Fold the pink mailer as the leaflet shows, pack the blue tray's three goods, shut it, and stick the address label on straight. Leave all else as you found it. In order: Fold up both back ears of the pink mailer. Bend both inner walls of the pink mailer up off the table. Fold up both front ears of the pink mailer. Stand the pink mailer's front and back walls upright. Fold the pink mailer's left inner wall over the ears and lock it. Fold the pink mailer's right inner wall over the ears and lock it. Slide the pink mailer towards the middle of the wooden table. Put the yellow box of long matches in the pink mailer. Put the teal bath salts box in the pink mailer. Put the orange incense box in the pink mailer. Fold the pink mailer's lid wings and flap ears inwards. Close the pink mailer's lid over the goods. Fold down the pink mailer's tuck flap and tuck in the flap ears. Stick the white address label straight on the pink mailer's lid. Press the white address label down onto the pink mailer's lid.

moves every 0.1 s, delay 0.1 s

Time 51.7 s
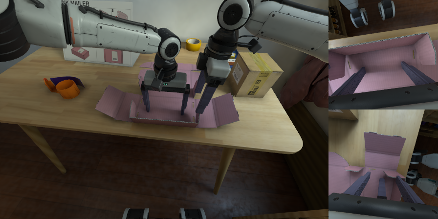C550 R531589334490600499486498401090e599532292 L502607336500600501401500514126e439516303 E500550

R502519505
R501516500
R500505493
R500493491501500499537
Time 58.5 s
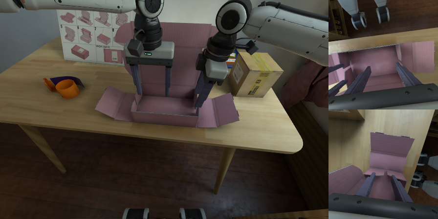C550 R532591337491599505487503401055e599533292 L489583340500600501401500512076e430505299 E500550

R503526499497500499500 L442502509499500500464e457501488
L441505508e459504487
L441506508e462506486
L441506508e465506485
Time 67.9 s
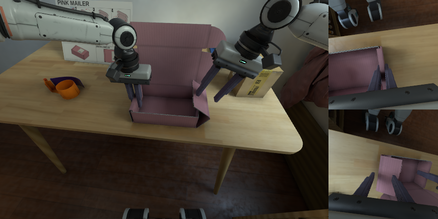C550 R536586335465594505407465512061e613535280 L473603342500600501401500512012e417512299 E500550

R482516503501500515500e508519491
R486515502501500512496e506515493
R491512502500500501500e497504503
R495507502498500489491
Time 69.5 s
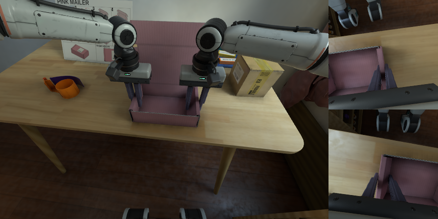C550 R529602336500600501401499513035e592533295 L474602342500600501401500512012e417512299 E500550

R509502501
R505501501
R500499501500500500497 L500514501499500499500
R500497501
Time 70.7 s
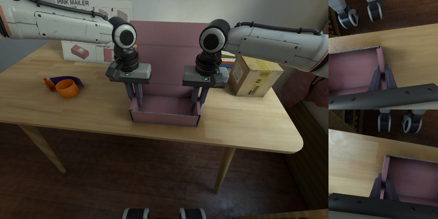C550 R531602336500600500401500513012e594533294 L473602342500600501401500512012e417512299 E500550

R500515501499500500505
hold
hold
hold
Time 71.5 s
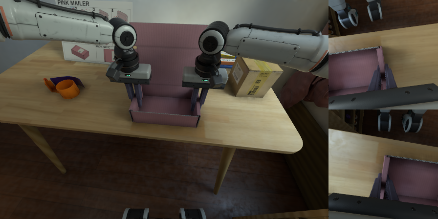C550 R531603336501600501401501513012e594533294 L473603343500600501401500512012e417512299 E500550

R497495508500494500500 L497493494500494500500
R495495511500491500500 L495495490500490500500e493490494
R495499508500494500500 L496499493500493500500
R498501503500498500500 L499500498
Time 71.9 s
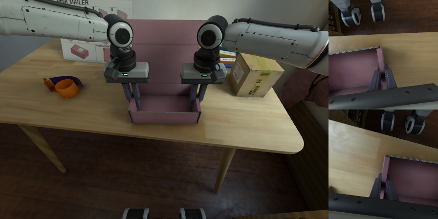C550 R530601338500600501400500503012e592532294 L472600339500600501400500502012e415509296 E500550

hold
R500500500
hold
B507500505
B521500515
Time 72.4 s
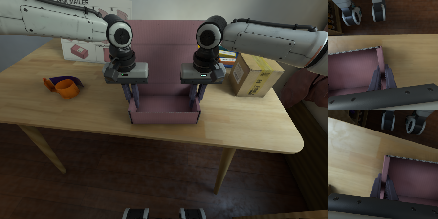C550 R530601338500600501400500502012e591532295 L472600339499600501400499502012e415509296 E500550

B535501525
L499503501 B547502533
R498501500 B555502538
L499501500 B559502541
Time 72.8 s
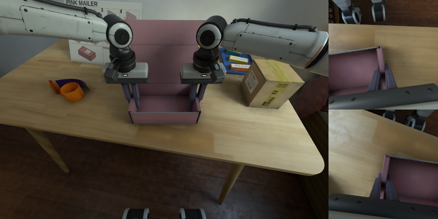C550 R530601338500600501400500502012e591533295 L472600339499600501400499502012e415509296 E500550

B559502541
B555502539
B547501534
B536501526
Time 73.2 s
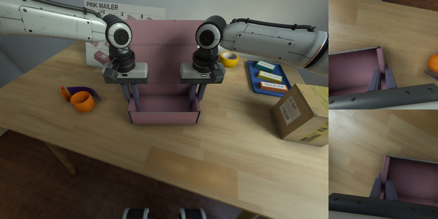C551 R530601338500600501400500502012e591532294 L471601339499600501400499502012e415509296 E500550

L501499499 B523501517
R501499500 L502499499
hold
hold
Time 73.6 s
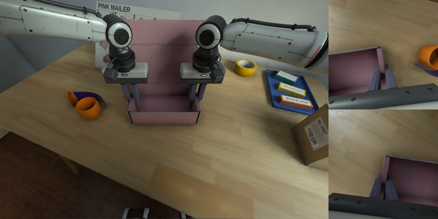C551 R530602338501600500400501502012e591532294 L472601339500600500400500502012e415509295 E500550

L500500500
hold
hold
hold
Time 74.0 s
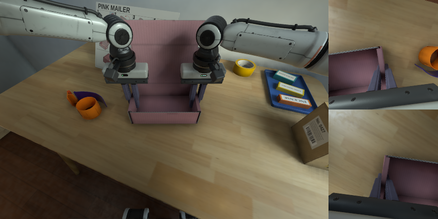C550 R530601338500600501400500502012e591533295 L472601339499600501400499501012e415509296 E500550

R500503500500500500500 L500503500500500500500
R500505500500500500528 L500505500500500500528
R500504500
L500501500
hold
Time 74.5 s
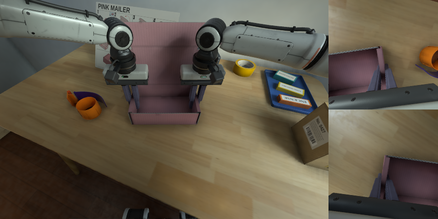C550 R530603338500600501400500502012e591533295 L472602339499600501400499501012e415510296 E500550

hold
hold
R500498500 L500497500
R500486500 L500484500
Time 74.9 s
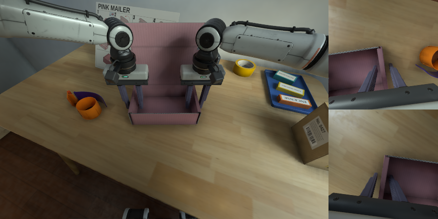C550 R530603339500600501400500502040e591533295 L472602339499600501400499502040e415510296 E500550

R500471500 L499468500500500500504
R501458500 L496455500e496481490
R505454499500501500540 L490451499e492479486
R523465497501504499540 L469463495e475486481
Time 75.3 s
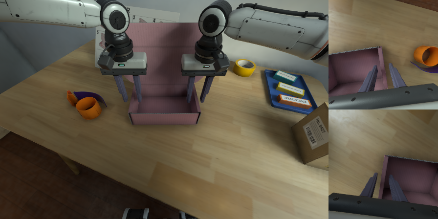C550 R530591339500600501400500502040e591528294 L471589339499600501400499502040e413504293 E500550

R543480494502508499540 L448480492e460495476
R554492493503510499540 L438490490499501500500e454501472
R559498493503510499537 L439492490e458504472
R560501496503510499500 L449494491499500500500e468505476
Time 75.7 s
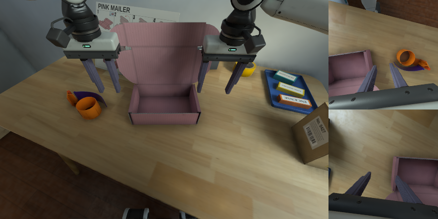C550 R546580336501600504401501512093e603524287 L451578336500600501400500502044e398501283 E500550

R560501500503511499500 L462496494
R559502506502510498500 L480498497
R558503512502509498500e518503480 L494499499
R557504518502509499500e513501484
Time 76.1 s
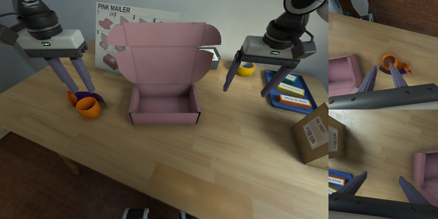C550 R572581336504600509404501528112e618526273 L435576334501600500400501502044e387503275 E500550

R556503522503508499500
R555503524503508498500
R555504525503508498500
R555504525503508499500
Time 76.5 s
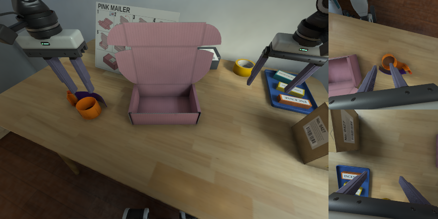C550 R598582344506599511408501540112e622527268 L434576334500600500400500502044e387503275 E500550

R554504525503508499500
R554504525503508498500e493498508
R554505525503508498500
R552508525504508498500
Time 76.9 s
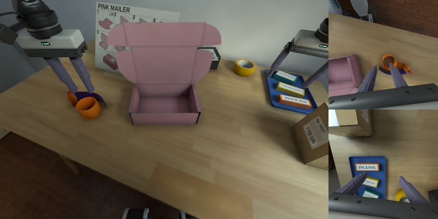C550 R622584354509599514414501551112e621528270 L434576334500600500400500502044e387503275 E500550

R547515522503508498500
R530521515
R512523508
R503515504
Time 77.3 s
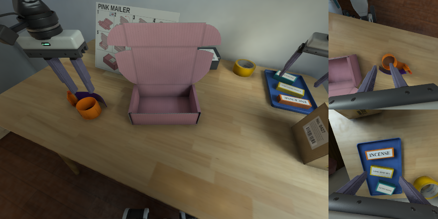C550 R642592362512598516420500560112e613532280 L434576334500600500400500502044e387503275 E500550

hold
hold
hold
hold
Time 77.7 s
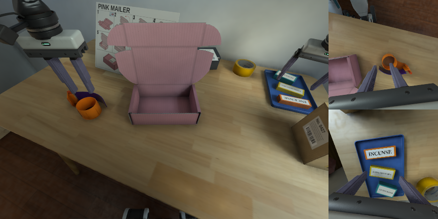C550 R643594363512598516420500559112e613533280 L434576334500600500400500502044e387503275 E500550

hold
R500499500
R499498499
hold
R500500499
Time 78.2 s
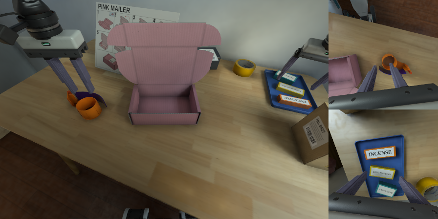C550 R642594362512598516420500559112e613532279 L434576334500600500400500502044e387503275 E500550

hold
hold
R502507499501501500500
R503514498501502500500
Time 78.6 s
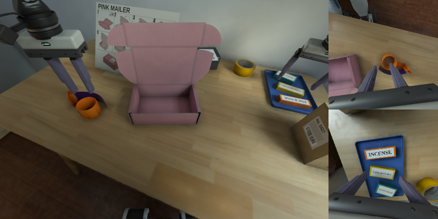C550 R642594362512598517420500559112e613532279 L434576334500600500400500502044e387503276 E500550

R503517498
R501516500
R500515499
R500512500
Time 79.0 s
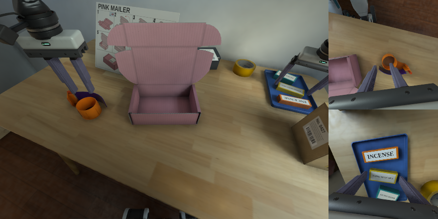C550 R643602361513598517421500561112e615536278 L434576334500600500400500502044e387503275 E500550

R500507500
hold
hold
R500500500500500500497
R500500500500500500496
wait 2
